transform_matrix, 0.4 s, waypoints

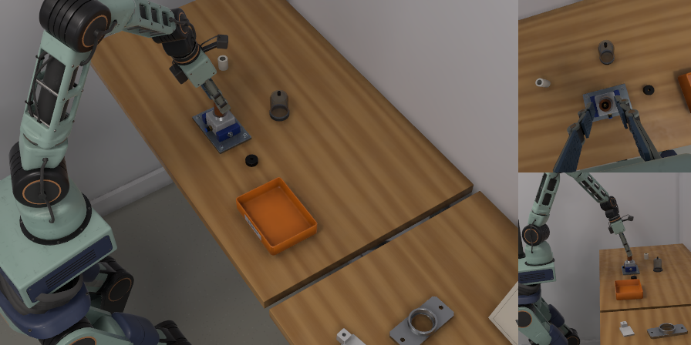R 502 52 110, 32 -6 -95, -16 -99 1, 46. Camera -272 -1069 1499, 39 49 -78, 76 -65 -3
matrix: 0.934 -0.158 0.321 0.502 -0.147 -0.987 -0.060 0.052 0.326 0.009 -0.945 0.110; gripper: 0.046

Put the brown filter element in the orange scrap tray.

matrix: 0.934 -0.158 0.320 0.502 -0.147 -0.987 -0.057 0.051 0.325 0.006 -0.946 0.092
